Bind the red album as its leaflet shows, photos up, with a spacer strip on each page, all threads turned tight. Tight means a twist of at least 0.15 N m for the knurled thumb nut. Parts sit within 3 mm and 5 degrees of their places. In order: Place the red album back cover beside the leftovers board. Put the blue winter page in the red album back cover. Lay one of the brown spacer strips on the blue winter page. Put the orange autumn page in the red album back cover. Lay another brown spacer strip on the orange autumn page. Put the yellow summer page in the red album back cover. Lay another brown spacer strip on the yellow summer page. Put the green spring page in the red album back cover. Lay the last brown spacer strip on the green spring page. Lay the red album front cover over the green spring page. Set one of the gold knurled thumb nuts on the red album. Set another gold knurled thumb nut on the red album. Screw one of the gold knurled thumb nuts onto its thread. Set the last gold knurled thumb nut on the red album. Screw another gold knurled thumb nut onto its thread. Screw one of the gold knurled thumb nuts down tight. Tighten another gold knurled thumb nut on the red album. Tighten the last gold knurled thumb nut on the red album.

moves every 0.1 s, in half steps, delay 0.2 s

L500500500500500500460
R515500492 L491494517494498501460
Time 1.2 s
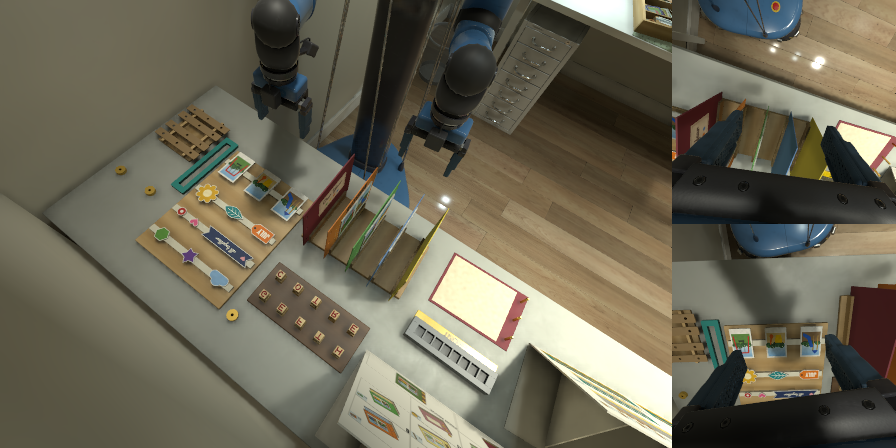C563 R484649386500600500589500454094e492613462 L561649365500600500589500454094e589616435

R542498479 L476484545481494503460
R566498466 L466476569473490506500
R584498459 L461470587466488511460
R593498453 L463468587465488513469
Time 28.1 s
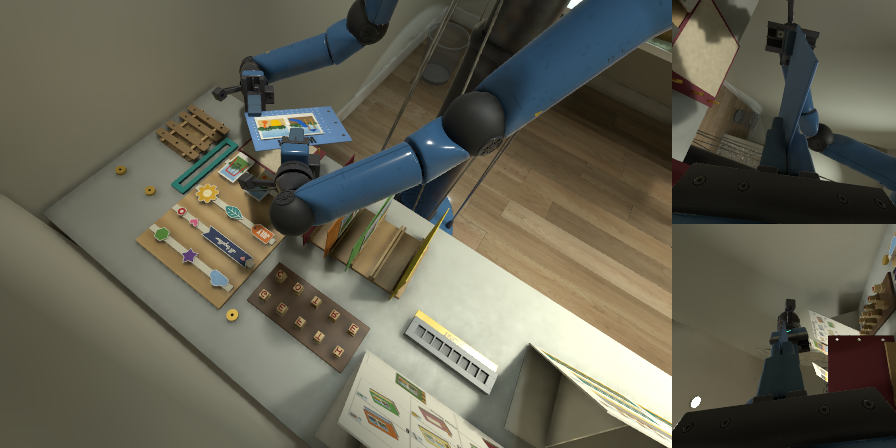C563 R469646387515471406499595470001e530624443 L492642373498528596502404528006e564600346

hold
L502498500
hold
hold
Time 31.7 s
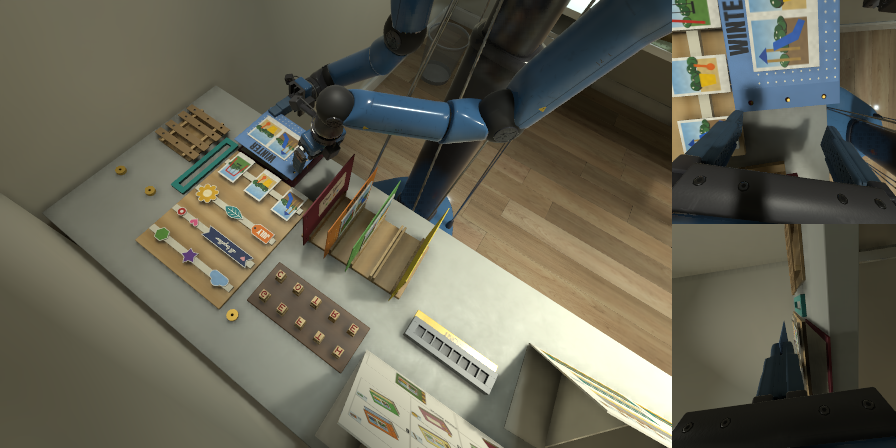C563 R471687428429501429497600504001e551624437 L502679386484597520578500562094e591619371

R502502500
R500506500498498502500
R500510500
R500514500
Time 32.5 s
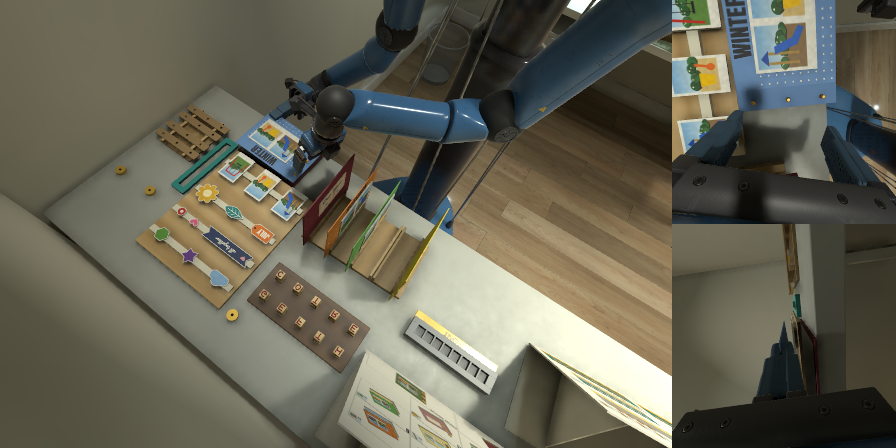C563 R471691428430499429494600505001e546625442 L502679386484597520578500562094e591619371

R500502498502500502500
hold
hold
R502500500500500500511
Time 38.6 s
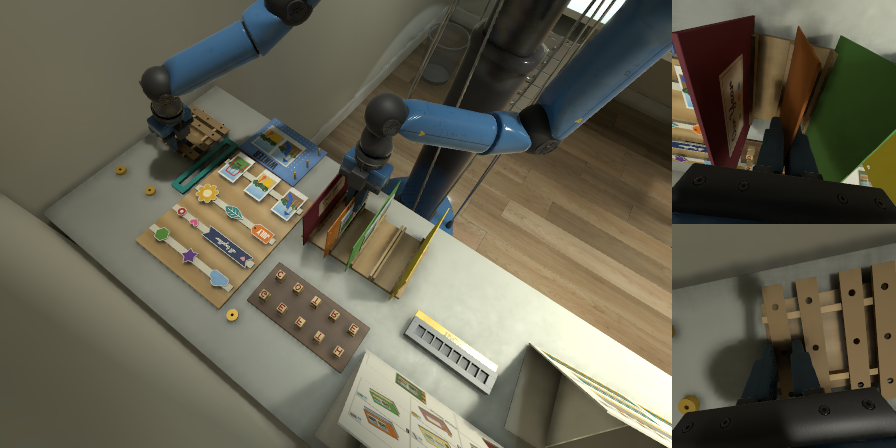C563 R409694405480597514559500581021e487602422 L525670347486596477584499445006e611624368

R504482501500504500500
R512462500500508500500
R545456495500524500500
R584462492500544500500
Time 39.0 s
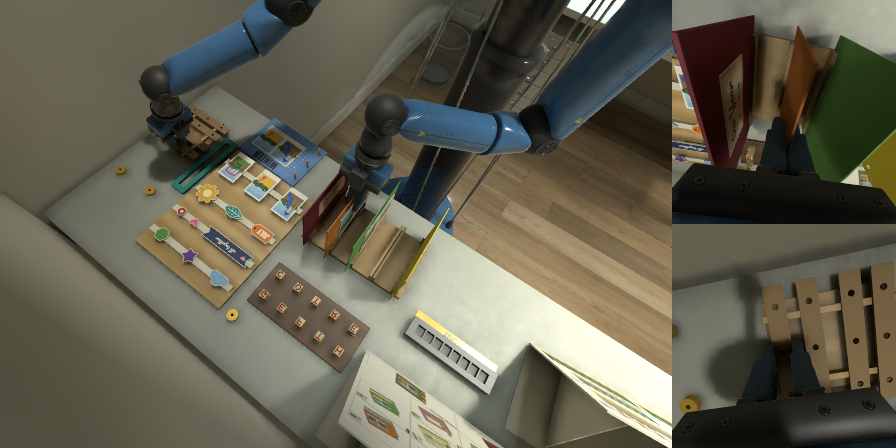C563 R409693405480597515560500580021e488603423 L524670347487596477584498445006e611624368

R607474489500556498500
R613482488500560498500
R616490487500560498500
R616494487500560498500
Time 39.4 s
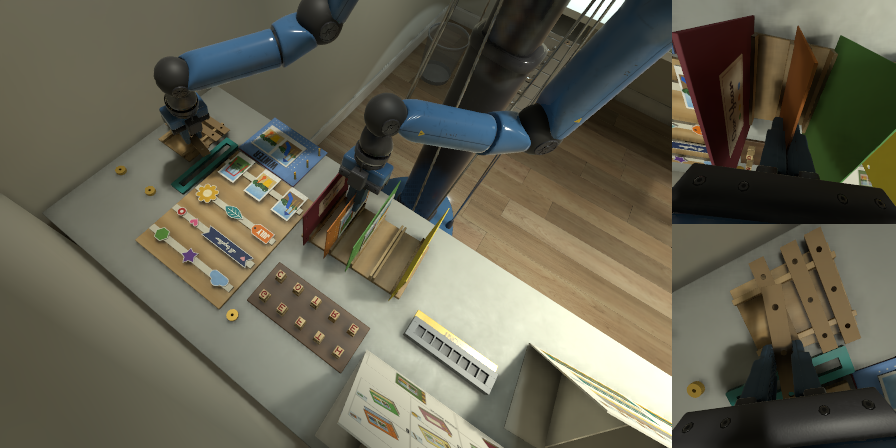C563 R424685404485597519580501560022e504614426 L524670347487596477584498445006e611624368

R614496486500562498500
R616496487500562498500
R618498487500562498500
R616502485500562498500
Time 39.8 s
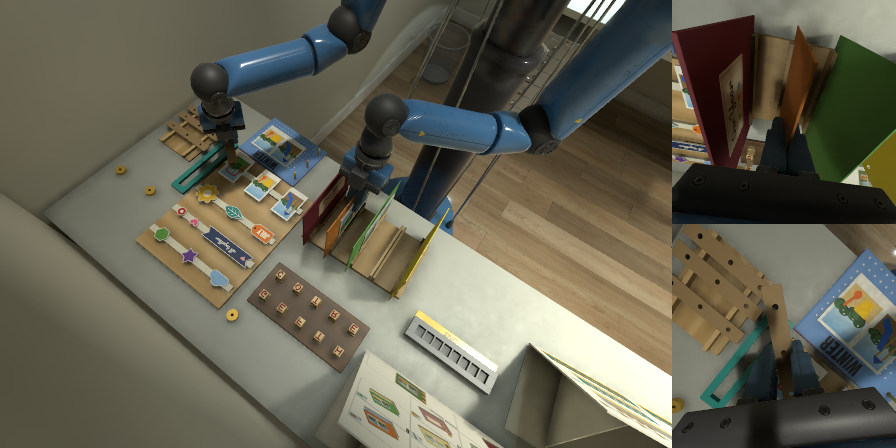C563 R449683401495597523598501519021e520620429 L524670347486596477584498445006e611624368

R616504485500562498500
R616506485500562498500
R606508485498556498500
R591512487498550498500
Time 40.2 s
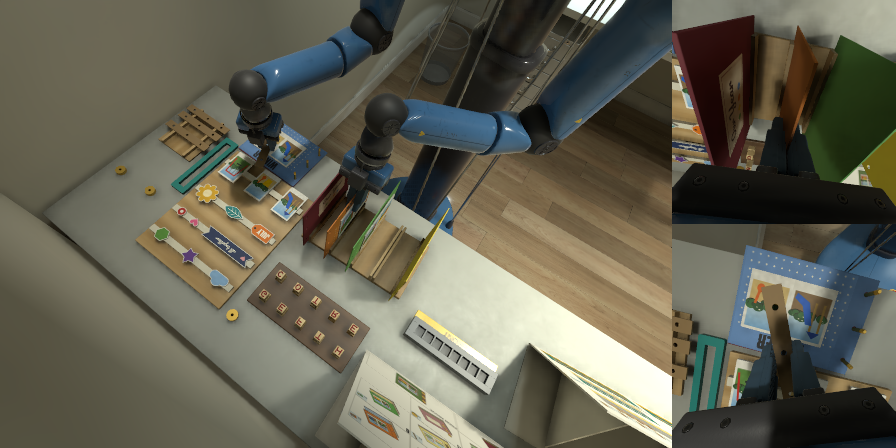C563 R474683398505597523596501473021e533624435 L525670347486596477584498445006e611624368

R562516492500534498500
R529518495500516498500
R509518497
R502516500
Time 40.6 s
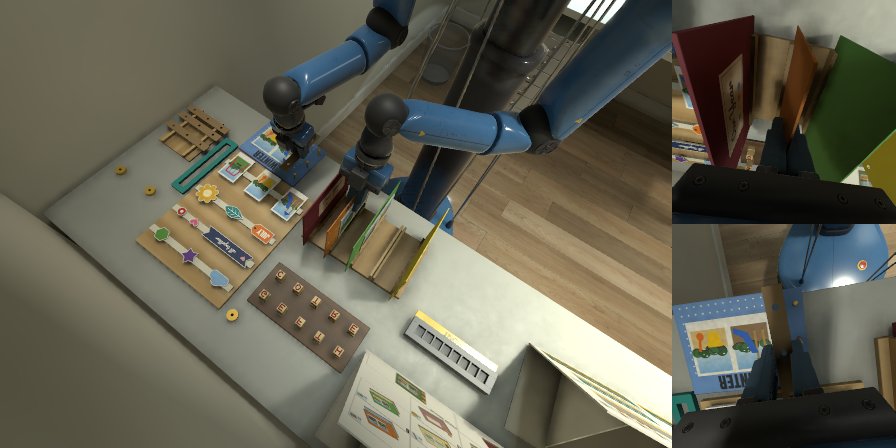C563 R494685395514597520580501441021e541625441 L525670347486596477584499445006e611624368

R500510500
R500504500
hold
hold
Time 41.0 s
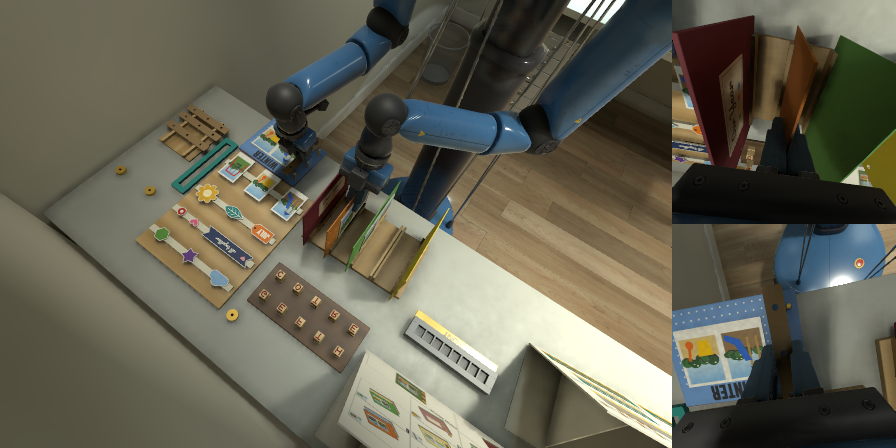C563 R494688395515597519580500440021e541625441 L524670347487596477584498445006e611624368

R502500498
R505500497
R507500495
R509500493
R509502493
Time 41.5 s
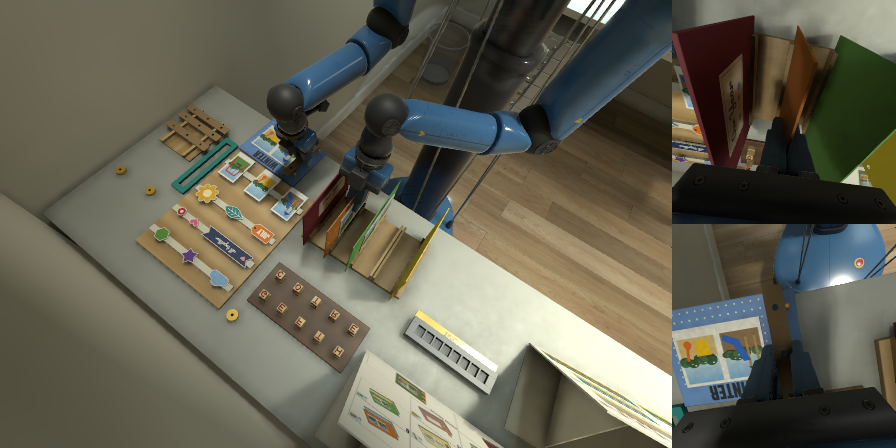C563 R495688395514597519580500440021e541625441 L524670347486596477584498445006e611624368

R509502493500500498500
R507504495
R503506496
R502510498
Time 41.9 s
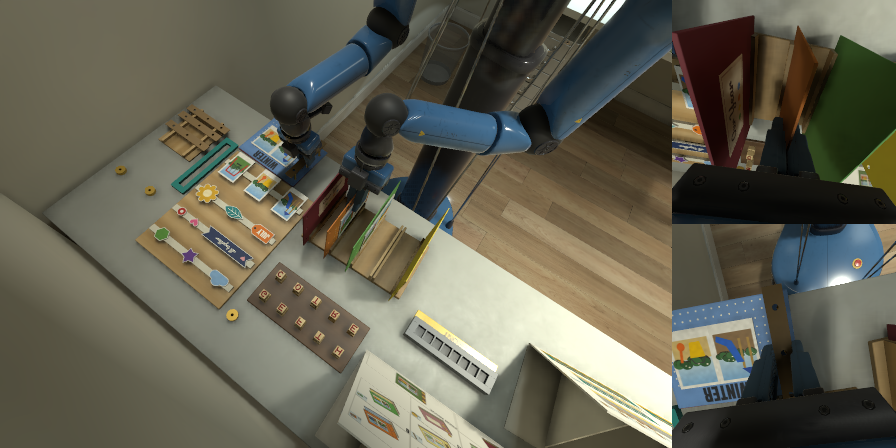C563 R497689393515597520580500440021e541625441 L525670347486596477584498445006e611624368

R500510500
R500510500
R500510500
R500510500
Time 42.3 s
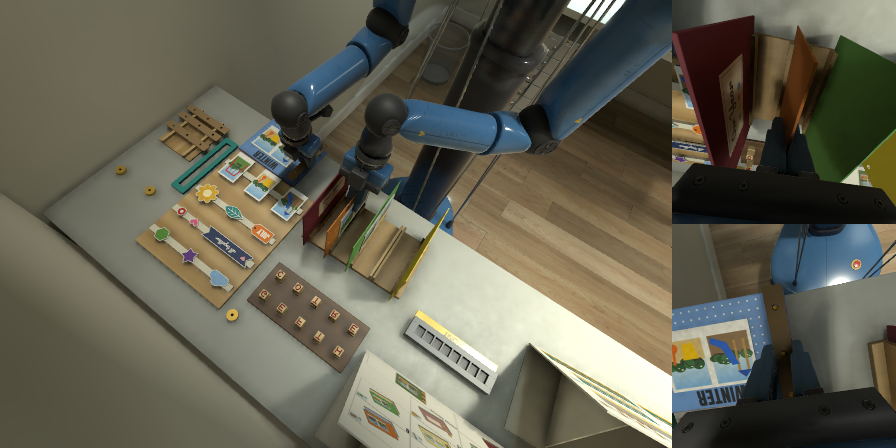C563 R497691393515597520580500440021e541625441 L524670347486596477584498445006e611624368

R500510500
R500510500
R500510500
R500510500
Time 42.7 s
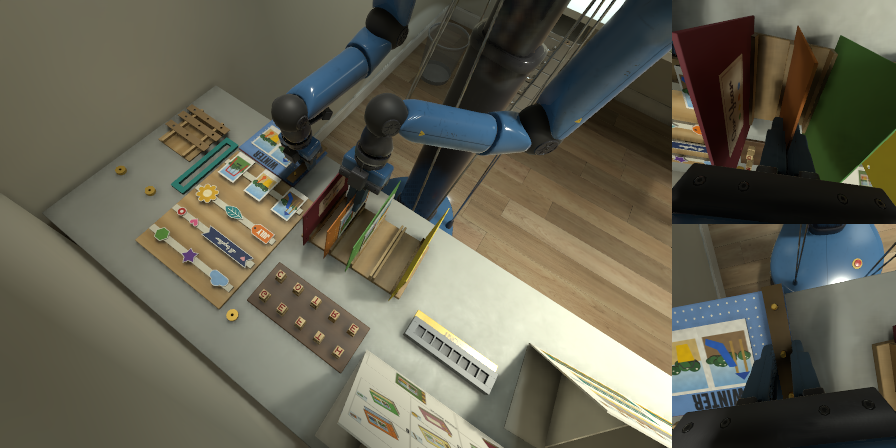C563 R497693393515597520580500440021e541625441 L524670347486596477584498445006e611624368

R500510500
R500508500
hold
hold
